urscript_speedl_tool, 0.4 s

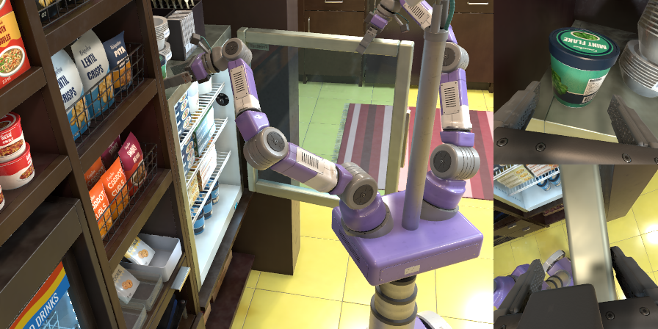R 371 708 1810, -49 87 4, 36 16 92, 94. L -271 640 1489, -93 33 17, 18 0 98, 94. Camera 1437, -3 55 84, 100 6 0

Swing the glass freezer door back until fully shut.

speedl(in_tool([0.027, -0.231, 0.008, 0.71, -0.04, 0.05]), a=5) # right
rq_move(0) # right
speedl(in_tool([0.000, 0.019, -0.147, 0.16, -0.02, -0.06]), a=5) # left
rq_move(0) # left
